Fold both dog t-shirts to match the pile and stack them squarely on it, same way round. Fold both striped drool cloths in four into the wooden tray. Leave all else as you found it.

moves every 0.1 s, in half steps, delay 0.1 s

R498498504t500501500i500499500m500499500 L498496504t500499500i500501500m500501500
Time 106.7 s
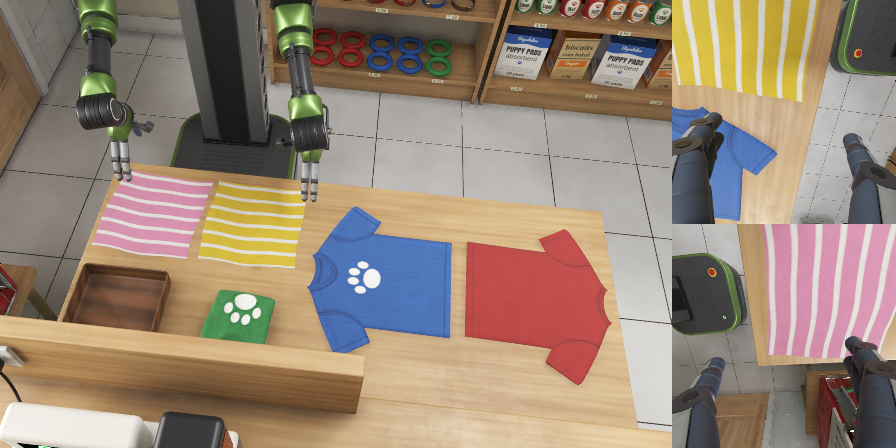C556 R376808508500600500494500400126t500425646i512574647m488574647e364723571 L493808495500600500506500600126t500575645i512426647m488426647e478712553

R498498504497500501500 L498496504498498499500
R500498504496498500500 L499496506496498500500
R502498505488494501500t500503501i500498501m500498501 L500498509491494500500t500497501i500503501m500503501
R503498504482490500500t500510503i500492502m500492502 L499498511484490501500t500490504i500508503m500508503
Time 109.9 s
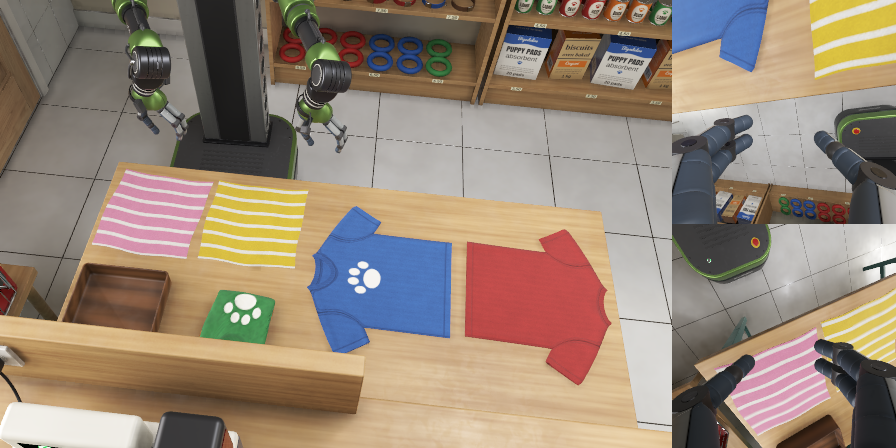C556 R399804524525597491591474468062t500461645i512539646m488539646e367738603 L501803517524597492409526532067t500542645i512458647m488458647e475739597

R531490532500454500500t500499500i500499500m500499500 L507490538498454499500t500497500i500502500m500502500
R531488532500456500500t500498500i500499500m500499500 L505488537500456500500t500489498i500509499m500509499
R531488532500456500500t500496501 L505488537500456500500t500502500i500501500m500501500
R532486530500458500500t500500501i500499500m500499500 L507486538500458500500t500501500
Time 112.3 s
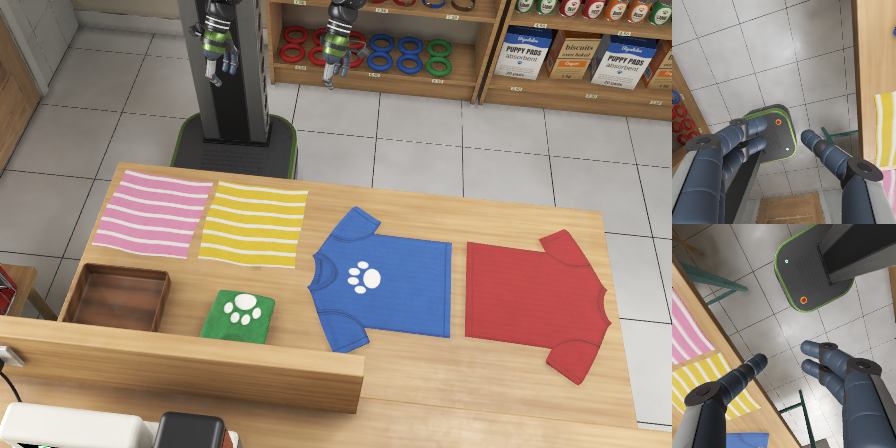C556 R433787561502600504540496591036t500473645i512526647m488526647e367741621 L507787561502600504460505409037t500527646i512473647m488473647e454741635

R521486529495474502500i500499500m500499500 L503484533495474502500i500501500m500501500
R516488525495478502500 L501486528495478502500
R512490520496484500500 L500490522496484500500
R509492514497488501500 L500492518497488501500
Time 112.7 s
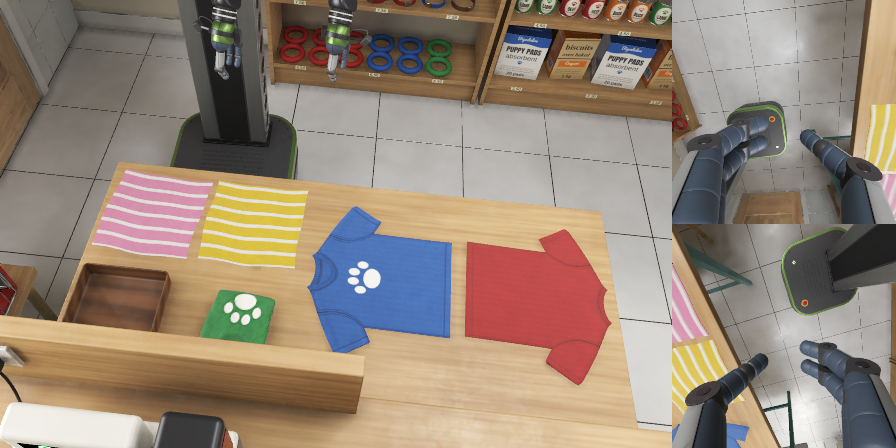C556 R437785565500600501528499596034t500474646i512525647m488525647e367742622 L508785565500600501473501404035t500526646i512474646m488474646e448739638

R504496509
hold
hold
hold
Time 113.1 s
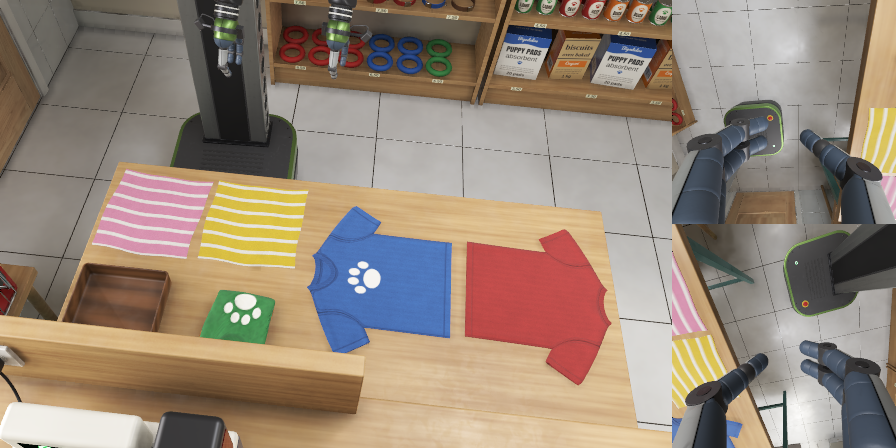C556 R438784566500600500524500597034t500474646i512525647m488525647e367742623 L508784567500600501477500403035t500526646i512474646m488474646e446739638

hold
hold
R498498504 L498498504
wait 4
R496502503 L499502502
R496514503e497516501 L499514502e499514502
R498530504e497532501 L499530502e499532502
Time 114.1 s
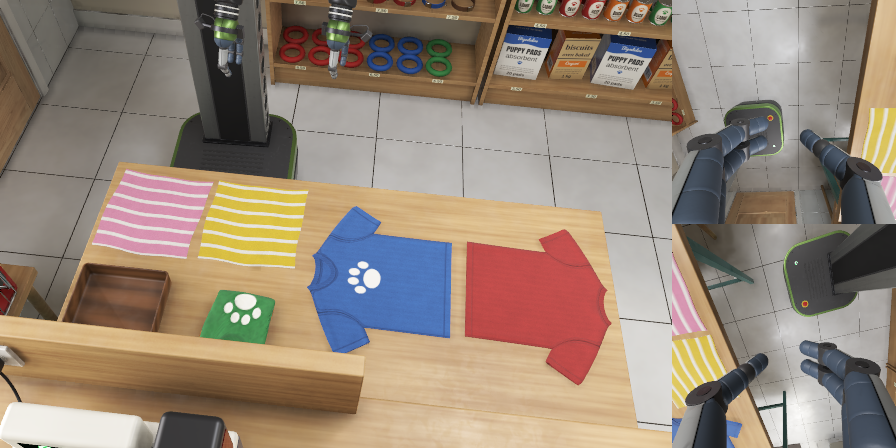C556 R438784566500600500524500597034t500474646i512525647m488525647e366742623 L508784567500600501477501403035t500526646i512474646m488474646e446739639

R499550502e499548502 L496550503e497548501
R499564502e497556501 L497564501e496556503
R500568500e497558501 L499568502e497558501
R499566502e497558501 L499564502e497558501
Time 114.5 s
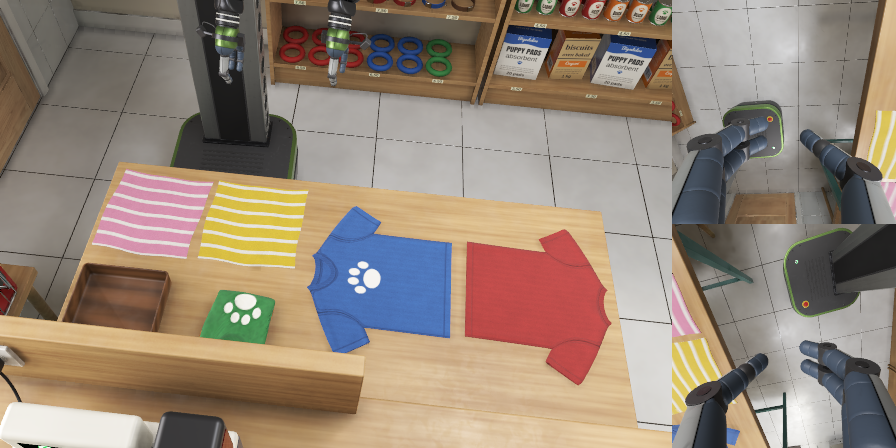C556 R437792566500600500524500597034t500474646i512525647m488525647e366747623 L508792567500600501477501403035t500526646i512474646m488474646e446744639

R499560502e499558502 L499558502e497558501
R499556502e499558502 L499554502e499558502
R499554502e499558502 L499554502e499558502
R499554502e500558500 L499554502e500558500
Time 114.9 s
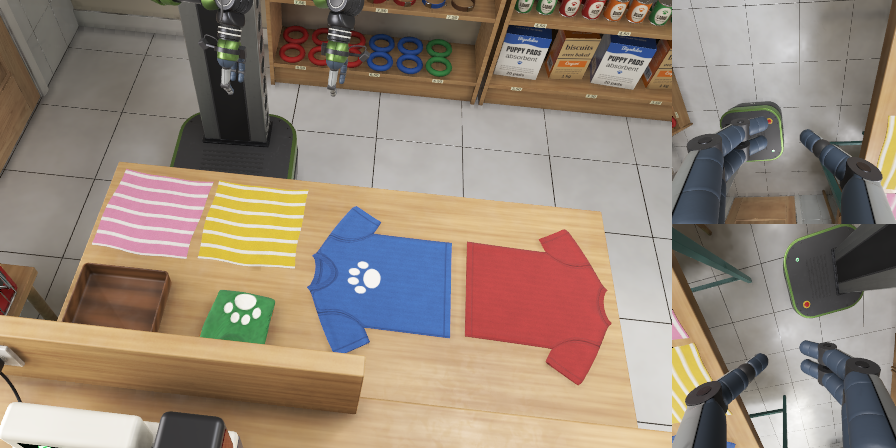C556 R437802566500600500524500597034t500474646i512525647m488525647e366756623 L508801567500600501477500403035t500526646i512474646m488475646e446753639

R499556502e499558502 L499556502e499558502
R499554502e500558500 L499554502e500558500
R499546502e500558500 L499546502e500558500
R497530501e500546500 L499530502e500546500
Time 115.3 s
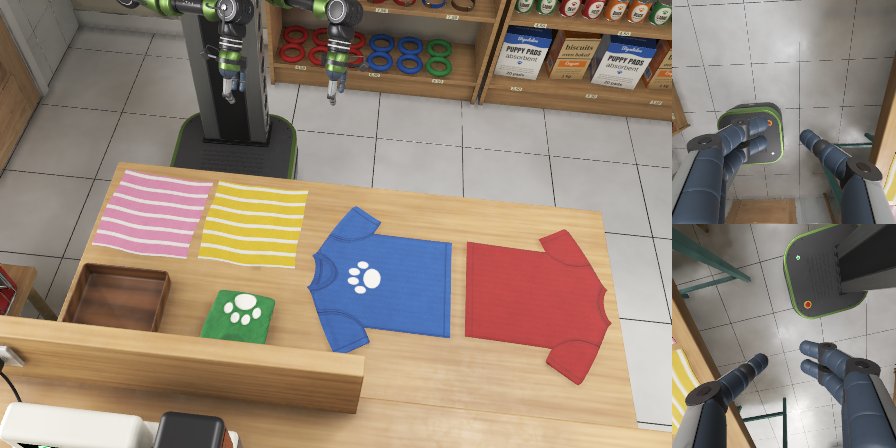C556 R438810566500600500524500597034t500474646i512525647m488525647e366765623 L508810567500600501477501403035t500526646i512474646m488475646e446762639

hold
hold
R499502502
hold
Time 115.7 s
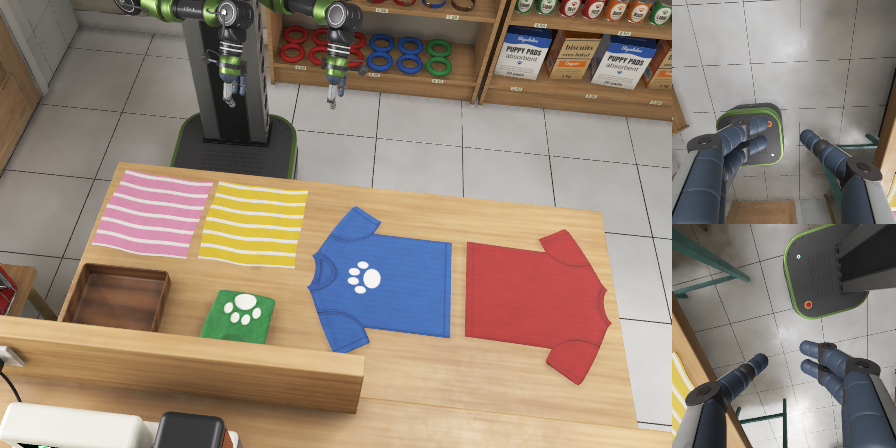C556 R437813566500600500524500597034t500474646i512525647m488525647e366771623 L508813567500600501477501403035t500526646i512474646m488475646e446768639

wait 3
B502503500
B506508500
B510514500
B514519500
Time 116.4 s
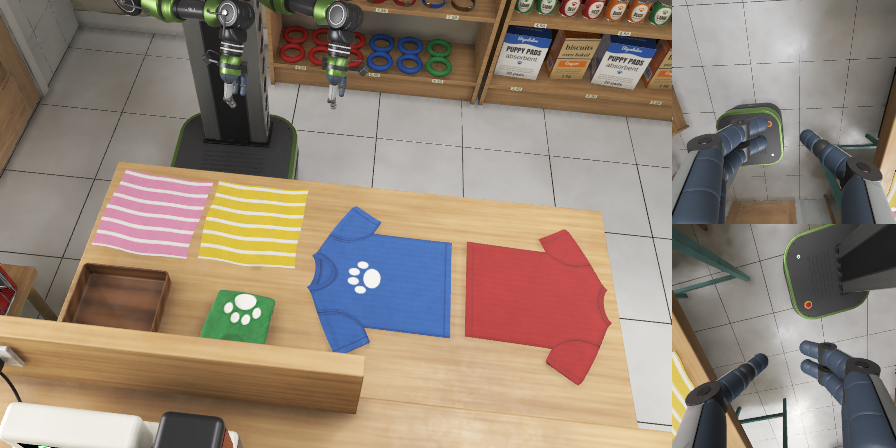C556 R438813566500600500524500597034t500474646i512525647m488525647e368771622 L508812567500600500477500403035t500526646i512474646m488475646e447768638

L504502497500500500500 B518524500
B521529500
B524534500
B528538500
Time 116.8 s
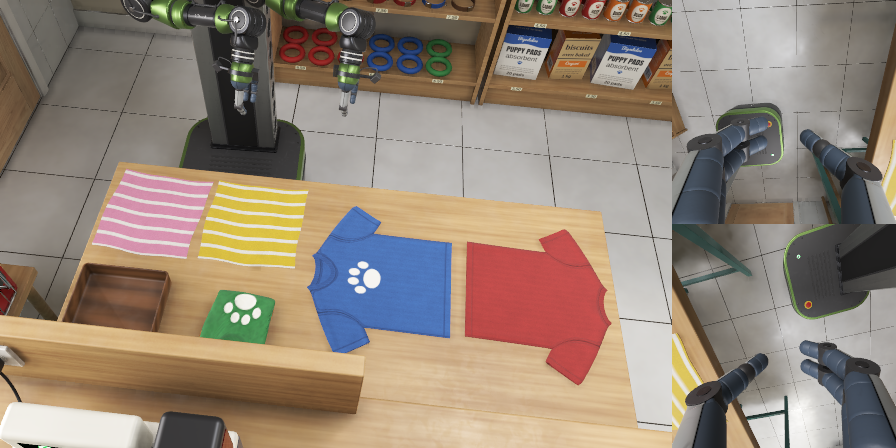C556 R447813558500600500524500597034t500474646i512525647m488525647e376771615 L517813559500600500477500403035t500526646i512474646m488475646e456768630

B531542500
L501502498 B533546500
B536550500
B539553500
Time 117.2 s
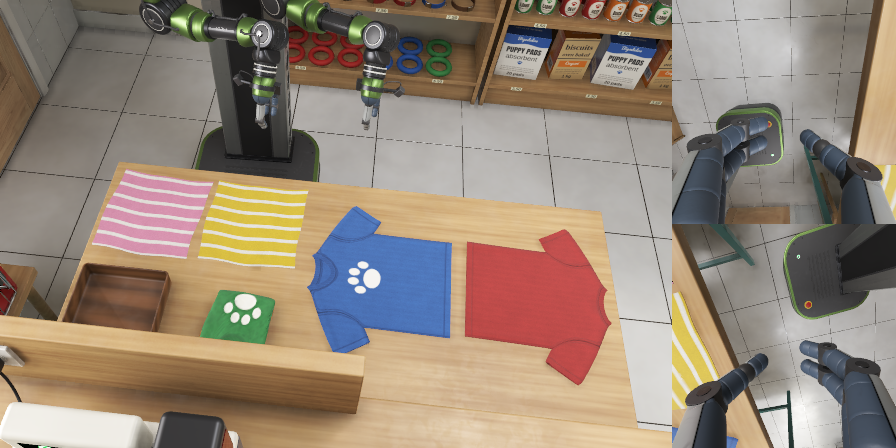C556 R463813545500600500524500597034t500474646i512525647m488525647e392771602 L533812546500600500477500403035t500526646i512474646m488475646e472768617

B541556500
L500500500 B542558499
B543560499
B545562500
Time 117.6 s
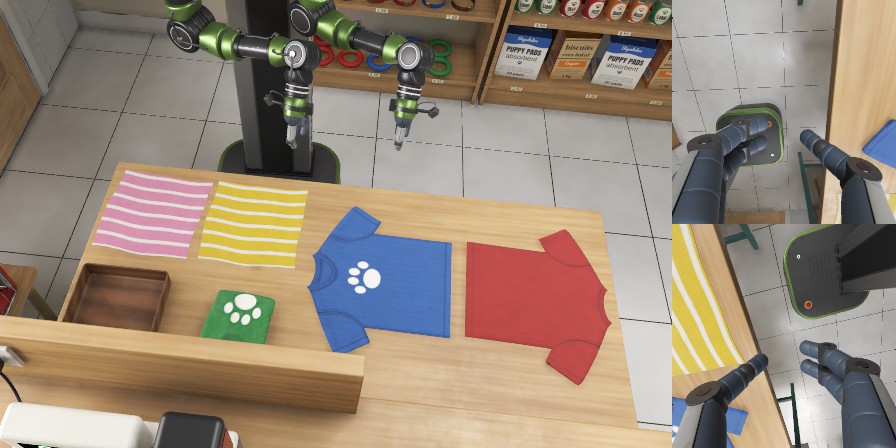C556 R485813527500600500524500597034t500474646i512525647m488525647e414771584 L555813528500600500477500403035t500526646i512474646m488475646e493768599

B546563500
B546564500
B546563500
B546563500
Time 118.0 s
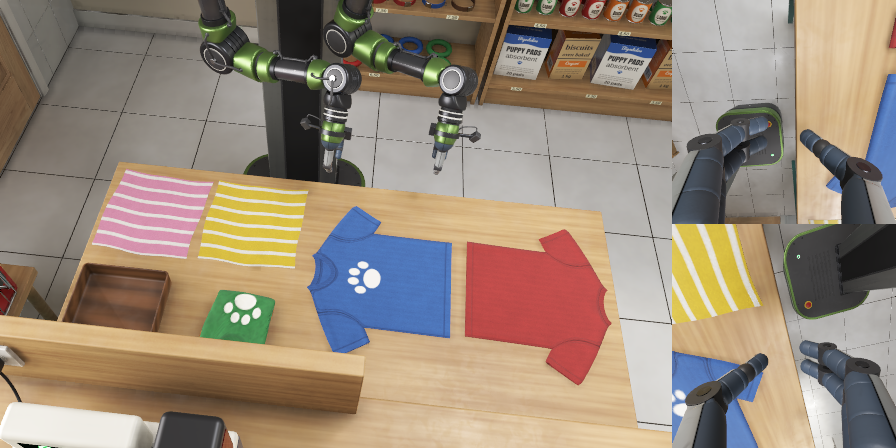C556 R509813507500600500524500597034t500474646i512525647m488525647e438771564 L579813508500600500476500403035t500526646i512474646m488475646e518768579

B545562500
B544562500
B543560500
B542558500
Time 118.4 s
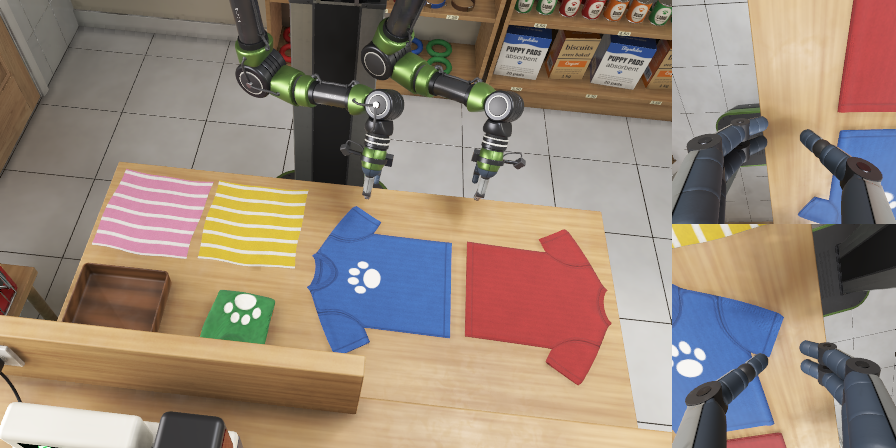C556 R533813487500600500524500597034t500474646i512525647m488525647e462771544 L604813488500600501477501403035t500526646i512474646m488475646e542768559

B540555500
B538553500
B536549499
B534546499
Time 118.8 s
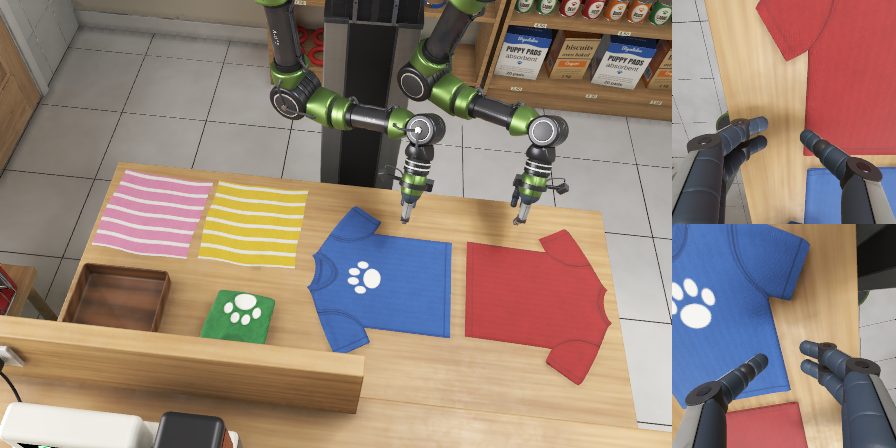C556 R555813469500600500524500597034t500474646i512525647m488525647e484771526 L626813469500600501476500403035t500526646i512474646m488475646e564768541

B531541500
B527537500
B523533500
B520529500
